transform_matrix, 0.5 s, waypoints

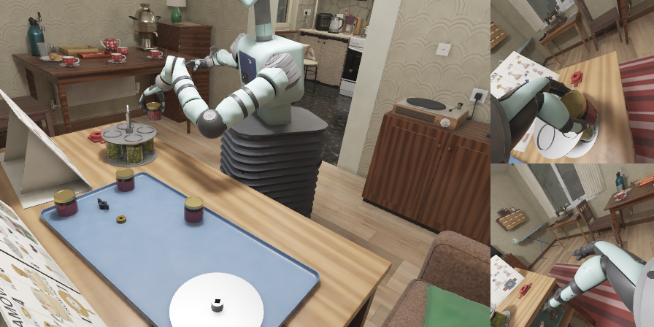R 274 -447 223, 72 63 -29, 63 -77 -11, 81, tips 13 -10 103, 18 89 104, 3 90 105. L 483 -23 166, -8 -15 -99, -91 41 1, 48, tips 13 -10 105, 17 -71 105, 3 -70 106. Base. Camera 617 1276 607, -34 -82 -45, -94 34 8
right matrix: 0.295 0.628 0.720 0.274 0.104 -0.771 0.629 -0.447 0.950 -0.111 -0.293 0.223; gripper: 0.081; thumb: 0.013 -0.010 0.103; index: 0.018 0.089 0.104; middle: 0.003 0.090 0.105
left matrix: -0.399 -0.914 -0.079 0.483 -0.902 0.406 -0.146 -0.023 0.166 0.013 -0.986 0.166; gripper: 0.048; thumb: 0.013 -0.010 0.105; index: 0.017 -0.071 0.105; middle: 0.003 -0.070 0.106
base: 0.000 0.000 0.000

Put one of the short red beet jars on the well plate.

right matrix: 0.293 0.628 0.720 0.274 0.106 -0.770 0.629 -0.446 0.950 -0.108 -0.293 0.223
left matrix: -0.571 -0.814 -0.109 0.576 -0.802 0.581 -0.139 -0.035 0.176 0.009 -0.984 0.163; gripper: 0.033; thumb: 0.014 -0.031 0.100; index: 0.016 -0.057 0.104; middle: 0.003 -0.061 0.103
base: 0.000 0.000 -0.001
